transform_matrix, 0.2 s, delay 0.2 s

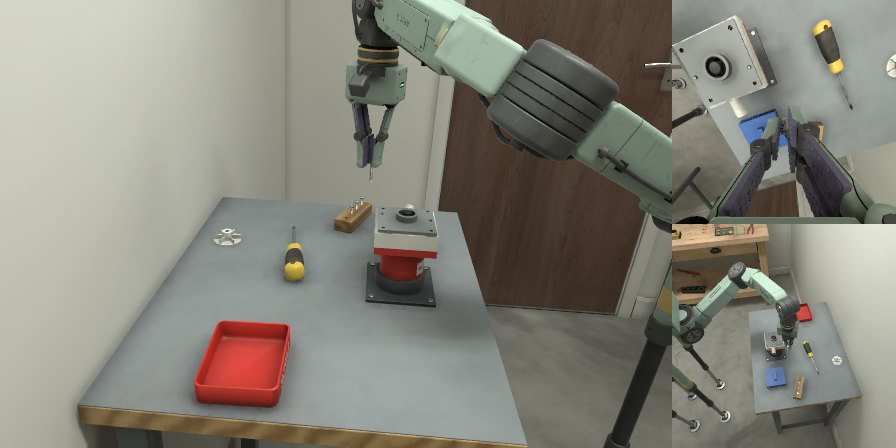R 655 -233 193, 0 1 -100, 86 -51 0, 8. Base. Camera 804 616 473, -10 -90 -43, -99 9 4
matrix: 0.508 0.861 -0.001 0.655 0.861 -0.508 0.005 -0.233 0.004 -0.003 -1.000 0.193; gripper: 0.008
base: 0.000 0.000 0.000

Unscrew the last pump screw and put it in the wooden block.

matrix: 0.648 0.762 0.005 0.675 0.762 -0.648 0.000 -0.324 0.003 0.004 -1.000 0.127; gripper: 0.006
